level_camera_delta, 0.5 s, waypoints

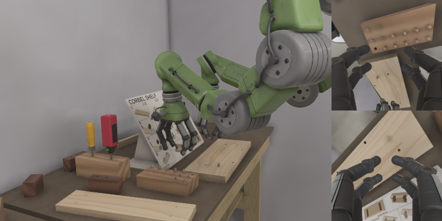R 159 286 1090, 4 100 3, -92 5 -40, 17, tips 18 -17 147, 18 16 146, -18 16 146, -18 -16 146. L 27 285 948, 7 99 9, -73 -1 69, 58, tips 18 37 146, 18 -37 147, -18 -36 147, -18 36 147. Base. Camera 420, -1 17 98, 100 4 0

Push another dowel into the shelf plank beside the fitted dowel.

R387529420507510505501t500500500i500501501m500500500r500500500 L399483433501467499501t500499500i500500500m500500500r500500500 B500500500
